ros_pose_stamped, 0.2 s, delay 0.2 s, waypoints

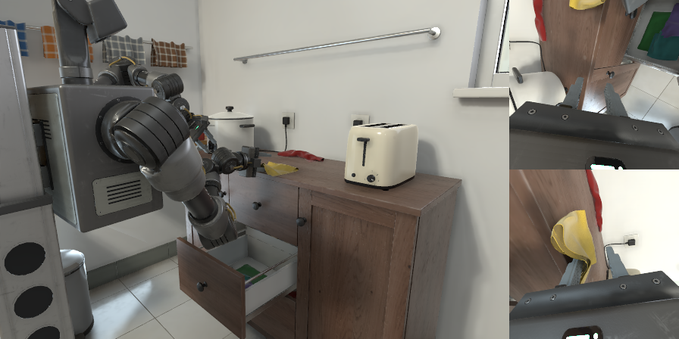R 679 -38 841, 98 -9 -17, 17 -2 98, 43. L 578 178 899, 67 -6 -74, -74 7 -67, 40. Base. Camera -224 -755 1080, 74 64 -23, 65 -76 -1
right_pose: {position: {x: 0.6791, y: -0.0379, z: 0.8409}, orientation: {x: 0.568, y: 0.514, z: 0.433, w: 0.475}}
right_gripper: {position: 0.0435}
left_pose: {position: {x: 0.5780, y: 0.1778, z: 0.8990}, orientation: {x: -0.627, y: 0.691, z: -0.265, w: 0.244}}
left_gripper: {position: 0.0398}
base: {forward: 0.0000, left: 0.0000, turn_left: 0.000}

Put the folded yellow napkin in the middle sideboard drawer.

right_pose: {position: {x: 0.6845, y: -0.0383, z: 0.8414}, orientation: {x: 0.566, y: 0.512, z: 0.436, w: 0.477}}
left_pose: {position: {x: 0.5778, y: 0.1777, z: 0.8992}, orientation: {x: -0.627, y: 0.691, z: -0.265, w: 0.244}}
base: {forward: -0.0009, left: 0.0000, turn_left: 0.000}
